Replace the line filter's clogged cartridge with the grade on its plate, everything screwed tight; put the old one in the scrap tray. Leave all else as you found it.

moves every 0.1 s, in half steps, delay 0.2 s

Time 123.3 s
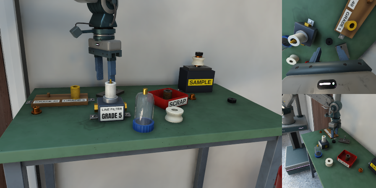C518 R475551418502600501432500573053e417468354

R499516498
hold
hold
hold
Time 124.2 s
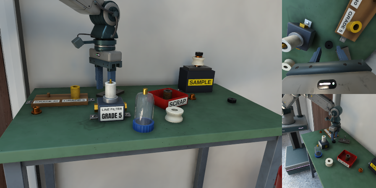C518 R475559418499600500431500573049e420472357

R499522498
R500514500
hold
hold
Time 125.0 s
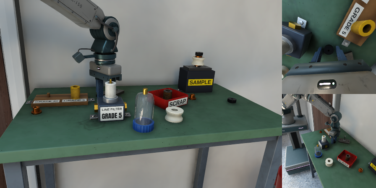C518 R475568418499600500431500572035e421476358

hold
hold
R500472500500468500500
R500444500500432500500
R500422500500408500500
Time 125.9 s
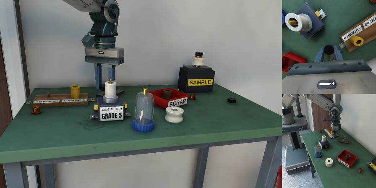C518 R475553419500600500402500520031e421472353

R509440474501394502500
R514454455501394502500
R519468444500394500500
R522482433500394500500
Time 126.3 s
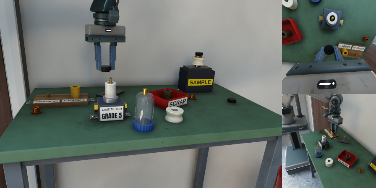C518 R476538415499600500416499445031e423468347

R523488427500394500500
R522498433501402502500
R518506446501416502500
R510524469500434500500
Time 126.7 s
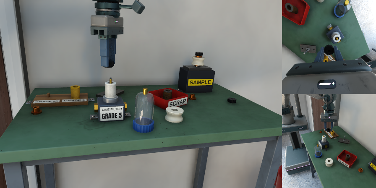C518 R480533402500600500479499402031e425464335

R504536486500450500500
R499528498500472500500
hold
hold
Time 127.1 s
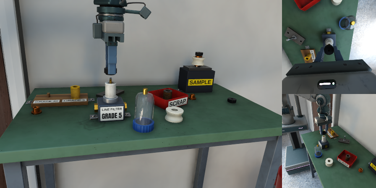C518 R483537394499600500530500405031e428465327

R500498500500500500500
hold
R500502500
R500506500
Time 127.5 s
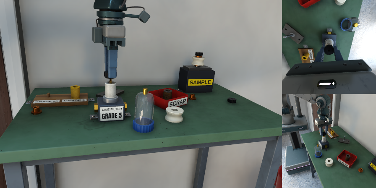C518 R483539394499600500534500406031e429465327

R500510500
R500512500
R500512500
hold
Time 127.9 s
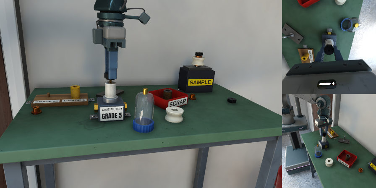C518 R483540394499600500534500406031e429466327

hold
R500502500500548500500
R500504500500598500500
R500504500500618500500
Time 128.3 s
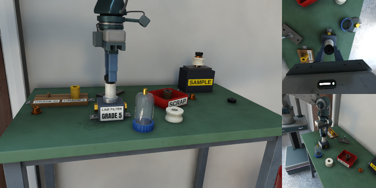C518 R483541394499600500534500406031e429466327

R500504500500620500500
R500504500498620501500
R500504500498620501500
R497504499499622498500
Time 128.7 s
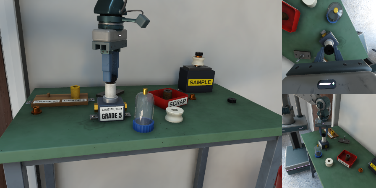C518 R483541394499600500457500409031e425463331

R497504499497622499500
R497504499498620501500
R498504501500620500500
R498504501498620501500e488498519
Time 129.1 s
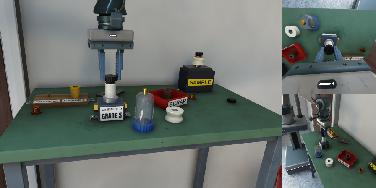C518 R483541394499600500403499476031e421460336

R498504501498620501500
R498504501500620500500
R498504501500620500500
R498504501500620500500
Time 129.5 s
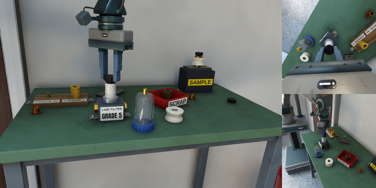C518 R483541394499600500420500560031e418459340

R498504501500620500500
R498504501500620500500
R498504501500622500500
R498504501500622500500
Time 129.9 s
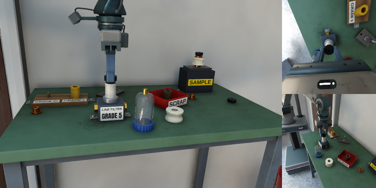C518 R482541394499600500495500600031e414459345

R498504501500620500500
R498504501500620500500
R498504501500620500500
R498504501499620498500
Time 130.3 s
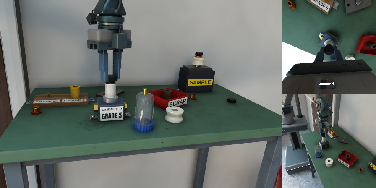C518 R482541394499600500575500566031e411459350

R500504500497620499500
R500504500500620500500
R500502500499612498500
R500502500499572498500
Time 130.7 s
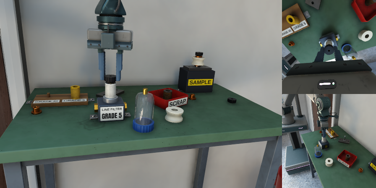C518 R482541394499600500599501484031e408460355

hold
hold
R498502501500500500500
hold
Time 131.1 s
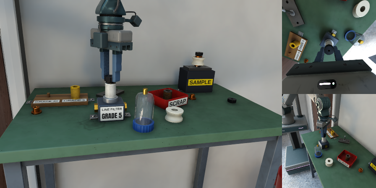C518 R483541395499600500577501436031e406461358

R498502501500500500510
hold
hold
R502500499
R502500499500492500500
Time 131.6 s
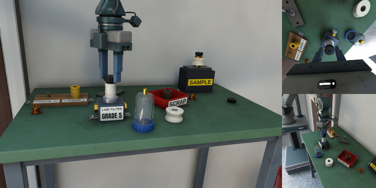C518 R482542395499600500576501435041e406461358

R499498498500452500500
R499496498500408500500
R499496498500386500500
R502500499500382500500
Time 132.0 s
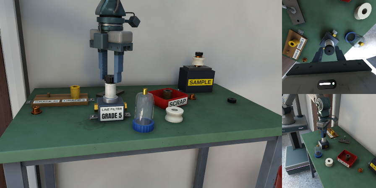C518 R482542395499600500585501447041e406461357

R500502500498382501500
R500500500498384501500
R500498500501384502500
R499498498501382502500
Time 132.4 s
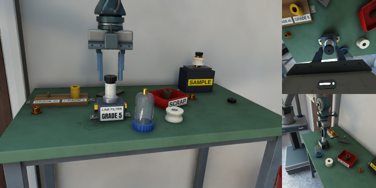C518 R482542394500600499596501529041e409459352

R499500498501382502500
R498500501501382502500
R500500500500382500500
R500500500500382500500
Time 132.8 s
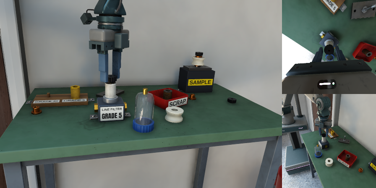C518 R482541394499600500540501592041e412459347

R500500500500384500500
R502500499501384502500
R500500500501382502500
R500500500500382500500
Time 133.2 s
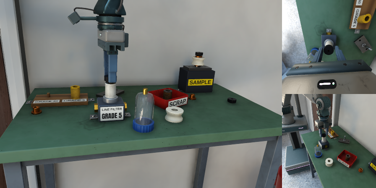C518 R482541394500600500456500590041e416459343

R498500501500382500500
R500500500500384500500
R502500499500384500500
R500500500500382500500
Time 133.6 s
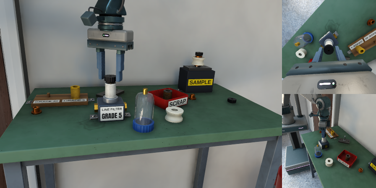C518 R482541394499600500403499525041e419460338

R500500500500382500500
R499500498500382500500
R499500498501382502500
R500500500501382502500
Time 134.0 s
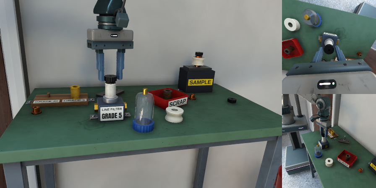C518 R483541394500600500418499442041e423462334

R501500502500384500500
R500500500500390500500
R500500500500416500500
R501500497500448500460
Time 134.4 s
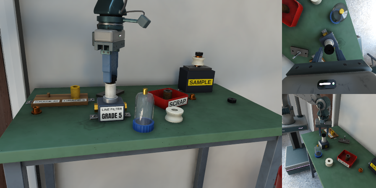C518 R483541394499600499491499400041e427464329

R500500500500476500460
R500500500500494500460
hold
hold
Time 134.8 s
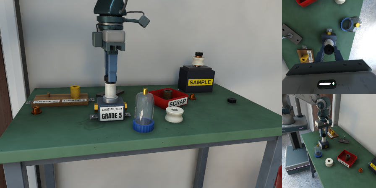C518 R483541394499600499534500406032e429466327

hold
R498500501500548500500
R498500501500598500500
R498500501500620500500
R498500501500620500500
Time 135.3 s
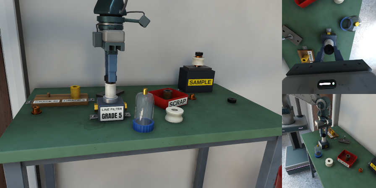C518 R483541394499600499522500402031e429465328

R498500501499620498500
R498500501499620498500
R498500501500620500500
R498500501500620500500
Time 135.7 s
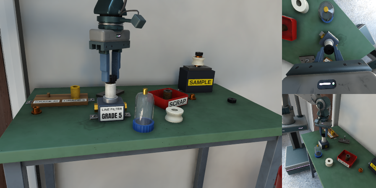C518 R483541394499600500438499421031e424462332

R498500501499620498500
R498500501499620498500e487494517
R498500501499620498500
R498500501499620498500
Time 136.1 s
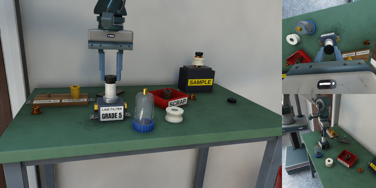C518 R483541394499600500400499498031e420460337

R498500501499620498500
R498500501499620498500
R498500501498620501500
R498500501498620501500
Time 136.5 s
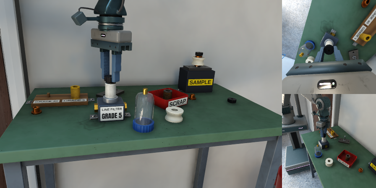C518 R483541394499600500435499576031e417459341

R498500501497620499500
R498500501497620499500
R498500501499622498500
R498500501499622498500
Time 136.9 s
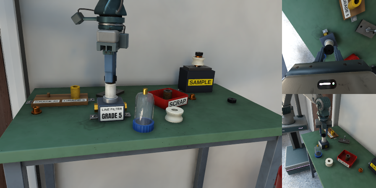C518 R483541394499600500518500598031e414459346

R498500501498620501500
R498500501500620500500
R498500501499620498500
R498500501500620500500
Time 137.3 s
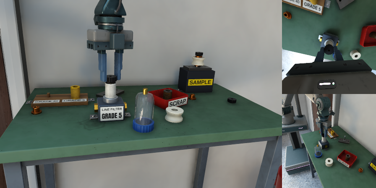C518 R483542394499600500588501548031e410459351

R498500501500620500500
R498500501499612498500
R498500501499570498500
R498500501500526500500
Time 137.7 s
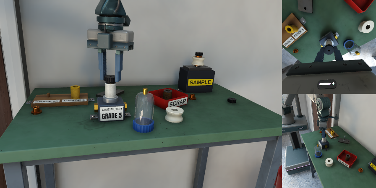C518 R482542394499600500593501463031e407460356

hold
hold
R498500501500500500510
hold
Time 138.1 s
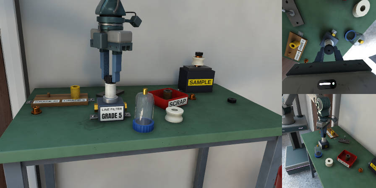C518 R482542394499600500576501435031e406461358

hold
hold
R501500497500490500500
R501500497500450500500
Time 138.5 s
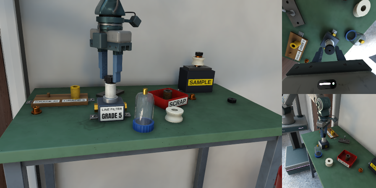C518 R482542395499600500576501435041e406461358

R502500499500408500500
R502498499500388500500
R500500500500384500500
R500500500500382500500
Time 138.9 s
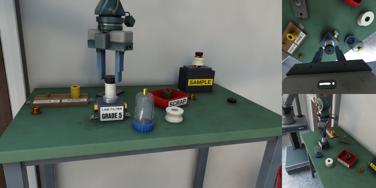C518 R482542395499600500594501465041e407460356

R500500500498382501500
R500500500499382503500
R500500500501382502500
R499500498501384502500
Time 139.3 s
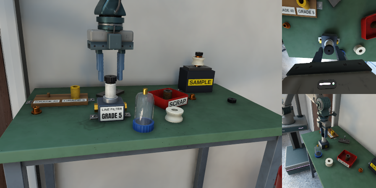C518 R482542394500600499587501549041e410459351

R497498499500384500500
R500500500500382500500
R502500499501382502500
R502500499501382502500
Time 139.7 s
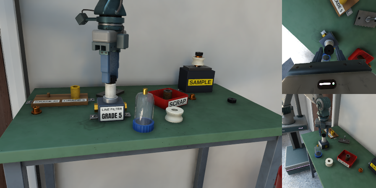C518 R482542394499600499520501598041e413459346

R500500500500382500500
R498500501500384500500
R500500500500384500500
R500500500500382500500
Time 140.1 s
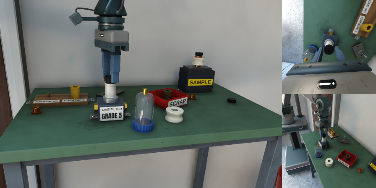C518 R483542394499600500438500578041e417459341

R499500498500382500500
R500500500501382502500
R500500500500382500500
R500500500500384500500
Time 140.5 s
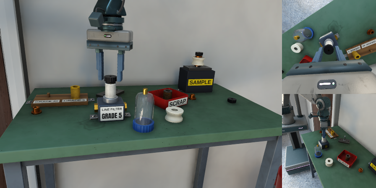C518 R482542394500600500400500504041e420460337

R499500498500384500500
R502500499500382500500
R500500500500382500500
R500500500500382500500
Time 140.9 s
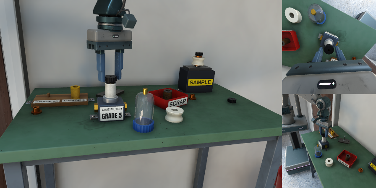C518 R482542394499600500432499426041e424462332

R500500500501388502500
R500500500501416502500
R500500500500450500460
R500500500500478500460
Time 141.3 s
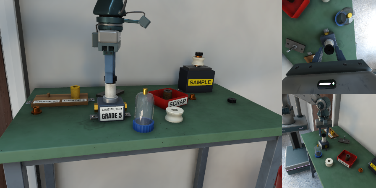C518 R483542394499600499511500401041e428465328

R500498500500494500463
hold
hold
hold
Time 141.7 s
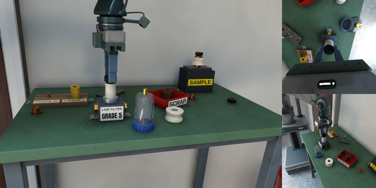C518 R483542394499600499534499406031e429466327

R498500501502548499500
R498500501500598500500
R498500501500620500500
R498500501500622500500
R498500501500620500500
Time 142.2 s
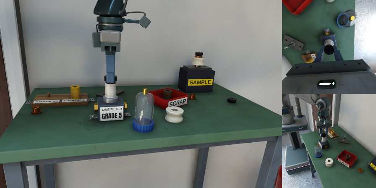C518 R483542394499600499500499400031e428465329

R498500501499620498500
R498500501499620498500
R498500501500620500500
R498500501499620498500
